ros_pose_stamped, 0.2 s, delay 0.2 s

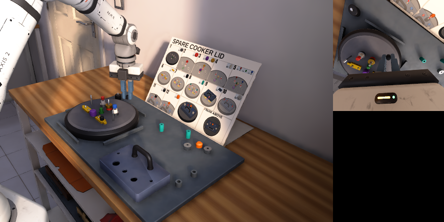R 655 15 107, 1 0 -100, 24 -97 0, 13. Base. Camera -113 -517 557, 79 38 -48, 45 -89 3
pose: {position: {x: 0.6555, y: 0.0147, z: 0.1070}, orientation: {x: -0.993, y: -0.121, z: -0.004, w: 0.001}}
gripper: {position: 0.0126}
base: {forward: 0.0000, left: 0.0000, turn_left: 0.000}

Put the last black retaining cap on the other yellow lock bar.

pose: {position: {x: 0.5957, y: 0.1131, z: 0.1221}, orientation: {x: -0.973, y: -0.232, z: 0.000, w: 0.005}}
gripper: {position: 0.0000}
base: {forward: 0.0001, left: 0.0000, turn_left: 0.000}
